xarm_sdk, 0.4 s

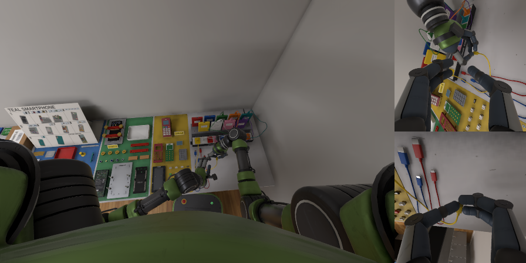R 392 -106 65, -13 7 -99, 28 -96 -10, 1, tips 0 -10 129, 12 6 129, -12 10 131. L 313 -45 188, 75 -35 -56, -65 -27 -71, 27, tips 0 23 145, 12 -21 147, -12 -21 147. Base. Head 3 62. Camera 96 4 953, 47 2 -88, 5 -100 0
right.set_servo_cartesian([392.5, -105.6, 64.5, -174.0, 5.9, 16.8])
right.set_gripper_position(4)
right.move_thumb(0.0, -9.8, 129.2)
right.move_index(11.5, 5.7, 128.9)
right.move_middle(-11.5, 10.2, 130.5)
left.set_servo_cartesian([312.9, -44.6, 187.9, -128.0, -25.4, -96.2])
left.set_gripper_position(180)
left.move_thumb(0.0, 22.6, 145.4)
left.move_index(11.5, -21.0, 146.8)
left.move_middle(-11.5, -21.3, 146.8)
base.move(0.0, 0.0, 0.0)
head.move(2.8, 61.9)

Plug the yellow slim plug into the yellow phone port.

right.set_servo_cartesian([378.7, -91.4, 104.9, -163.7, 19.6, 6.0])
right.set_gripper_position(0)
right.move_thumb(0.0, -7.4, 127.6)
right.move_index(11.5, 6.1, 128.9)
right.move_middle(-11.5, 5.5, 128.0)
left.set_servo_cartesian([314.6, -57.7, 181.4, -124.5, -24.9, -100.7])
left.set_gripper_position(183)
left.move_thumb(0.0, 22.9, 144.9)
left.move_index(11.5, -21.1, 146.8)
left.move_middle(-11.5, -21.5, 146.5)
base.move(0.0, -0.1, 0.0)
head.move(2.7, 61.8)
